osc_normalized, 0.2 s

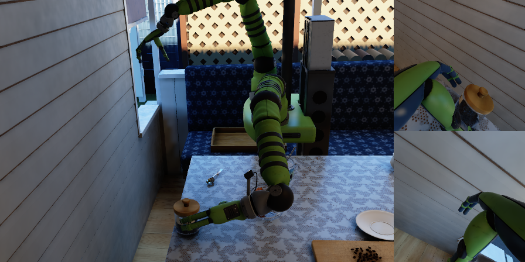R 623 7 350, 0 0 -100, 100 0 0, 118, tips 15 -28 141, 23 110 144, 6 110 144. L 323 929 65, 66 -53 -53, -66 -74 -9, 97, tips 15 15 143, 23 -98 144, 6 -97 144. Camera 201 1884 724, 11 -92 -37, -99 -10 -5

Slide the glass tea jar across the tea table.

[0.000, 0.000, 0.000, 0.000, 0.000, 0.000, -1.00, 0.000, 0.000, 0.000, 0.000, 0.000, 0.000, 0.000, 0.000, 0.000, 0.105, -0.084, -0.079, 0.000, 0.000, 0.000, -0.57, 0.001, 0.007, 0.000, 0.000, 0.007, 0.000, 0.000, 0.006, 0.000]
